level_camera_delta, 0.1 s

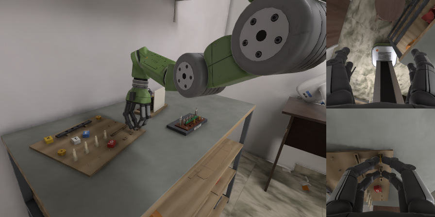R -91 321 610, -8 98 -18, 90 0 -44, 2, tips 18 -9 147, 18 9 147, -18 9 147, -18 -8 147. L -255 166 66, 0 100 0, 16 0 99, 126, tips 18 74 147, 18 -74 147, -18 -74 147, -18 74 147. Base. Camera 357, 2 37 93, 100 -6 0

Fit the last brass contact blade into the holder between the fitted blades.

R501489501500500500498t500504500i500496499m500495499r500504499 L500500500500500500500 B500500500
